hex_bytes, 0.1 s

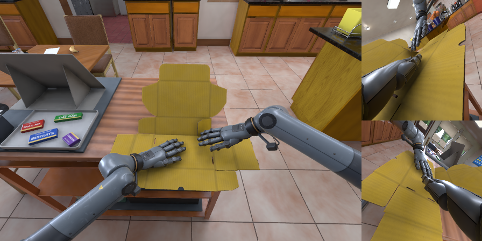R 173 536 372, -7 100 -1, -97 -7 23, 29, tips 58 103 74, 34 144 95, 6 153 101, -22 145 95. L -59 594 341, 30 93 21, -71 37 -59, 29, tips 58 -103 74, 33 -143 96, 6 -153 101, -22 -144 97. Base. Head 0 45. Camera 1399, 0 71 71, 100 0 0

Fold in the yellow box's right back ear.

7DB70F7CC80881A7E1B248008008008008008008008008007FE7ED8118057E67AE800800800DC8800800800800800800800800800800800800800800800800800
